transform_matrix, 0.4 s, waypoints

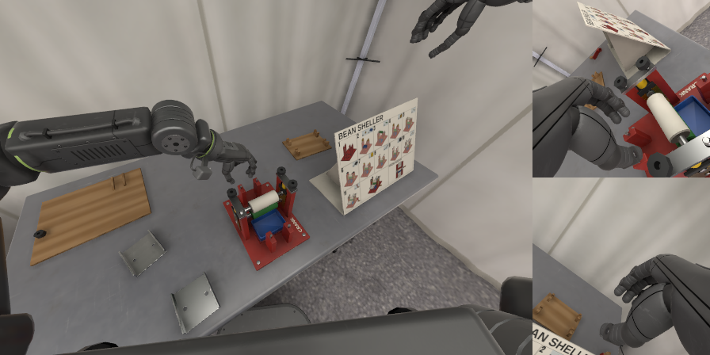R 531 -361 1226, 28 10 -96, 90 33 29, 35, tips 12 15 104, 18 63 105, 3 63 105, -11 64 102, -23 65 92. L 438 29 975, 0 0 -100, -46 89 0, 36, tips 12 -15 104, 20 -63 106, 6 -63 105, -8 -34 55, -18 -33 50. Base. Camera 130 -8 1332, 64 -6 -77, -9 -100 0
right matrix: -0.345 0.897 0.276 0.531 0.939 0.330 0.100 -0.361 -0.002 0.294 -0.956 1.226; gripper: 0.035; thumb: 0.012 0.015 0.104; index: 0.018 0.063 0.105; middle: 0.003 0.063 0.105; ring: -0.011 0.064 0.102; little: -0.023 0.065 0.092
left matrix: -0.886 -0.464 0.002 0.438 -0.464 0.886 -0.004 0.029 0.000 -0.004 -1.000 0.975; gripper: 0.036; thumb: 0.012 -0.015 0.104; index: 0.020 -0.063 0.106; middle: 0.006 -0.063 0.105; ring: -0.008 -0.034 0.055; little: -0.018 -0.033 0.050
base: 0.000 0.000 0.000

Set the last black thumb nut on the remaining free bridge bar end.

right matrix: -0.345 0.897 0.275 0.531 0.939 0.331 0.098 -0.361 -0.003 0.292 -0.956 1.227
left matrix: -0.552 -0.834 0.002 0.437 -0.834 0.552 -0.002 0.188 0.000 -0.003 -1.000 0.974; gripper: 0.040; thumb: 0.012 -0.013 0.104; index: 0.020 -0.065 0.106; middle: 0.006 -0.065 0.105
